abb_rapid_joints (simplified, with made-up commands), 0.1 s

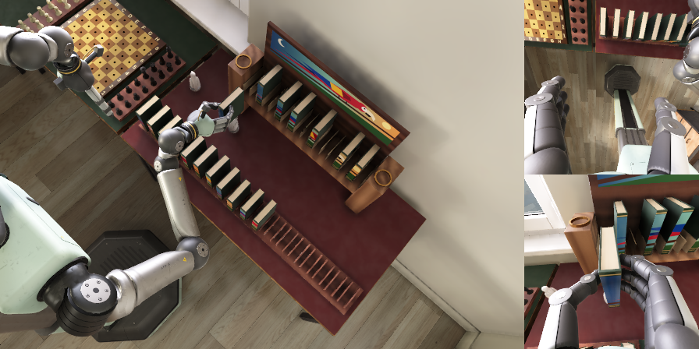R joints 43 14 -64 95 46 -68 110, 726 -29 297, 92 -3 -40, -3 -100 2, 19, tips 0 -20 144, 23 17 146, 0 17 146, -23 17 146. L joints 154 34 -123 114 -78 49 -109, 435 191 507, 0 0 -100, 0 -100 0, 126, tips 0 76 145, 23 -74 147, 0 -74 147, -23 -74 147. Torso joints 819. Base. Camera 302 -487 1552, 26 16 -95, 67 -74 6
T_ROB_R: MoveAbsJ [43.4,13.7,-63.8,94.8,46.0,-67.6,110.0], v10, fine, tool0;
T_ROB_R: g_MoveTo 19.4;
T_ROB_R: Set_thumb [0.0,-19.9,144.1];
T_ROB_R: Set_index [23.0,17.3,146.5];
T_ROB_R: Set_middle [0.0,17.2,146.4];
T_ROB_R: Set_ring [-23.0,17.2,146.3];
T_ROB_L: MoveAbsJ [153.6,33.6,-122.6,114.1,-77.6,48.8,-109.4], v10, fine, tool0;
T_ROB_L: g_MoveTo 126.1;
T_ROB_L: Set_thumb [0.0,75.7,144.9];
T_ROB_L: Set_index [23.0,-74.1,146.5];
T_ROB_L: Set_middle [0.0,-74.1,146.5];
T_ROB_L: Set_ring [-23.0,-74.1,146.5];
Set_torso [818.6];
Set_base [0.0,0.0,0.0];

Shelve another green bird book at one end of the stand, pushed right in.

T_ROB_R: MoveAbsJ [45.1,9.7,-63.2,90.2,44.8,-67.1,110.3], v300, fine, tool0;
T_ROB_R: g_MoveTo 4.5;
T_ROB_R: Set_thumb [0.0,4.1,133.0];
T_ROB_R: Set_index [23.0,4.4,141.5];
T_ROB_R: Set_middle [0.0,4.3,141.7];
T_ROB_R: Set_ring [-23.0,5.6,142.0];
T_ROB_L: MoveAbsJ [153.6,33.6,-122.5,114.1,-77.6,48.8,-109.4], v10, fine, tool0;
